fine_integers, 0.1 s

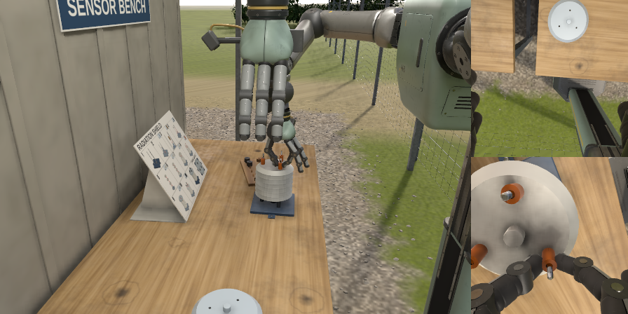R 429 -213 180, -3 2 -100, -94 35 4, 7, tips 0 -14 144, 23 82 144, 0 11 146, -23 77 145. L 448 352 496, 0 0 -100, 0 -100 0, 126, tips 0 76 145, 23 -74 147, 0 -74 147, -23 -74 147. Base. Camera 409 933 660, 14 -92 -38, -99 -15 0
42859,-21284,17953,17801,-25680,-584,741,0,-1376,14419,2303,8176,14382,0,1135,14560,-2303,7747,14477,44798,35249,49616,31369,-20,-18,12610,0,7573,14486,2303,-7402,14656,0,-7402,14656,-2303,-7403,14656,0,0,0

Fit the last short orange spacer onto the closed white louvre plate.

42836,-21275,17687,17803,-25681,-589,551,0,-1429,14370,2303,8076,14382,0,1143,14563,-2303,7755,14470,44811,35257,49609,31365,-19,-34,12610,0,7573,14486,2303,-7402,14656,0,-7402,14656,-2303,-7403,14656,13,-4,-1
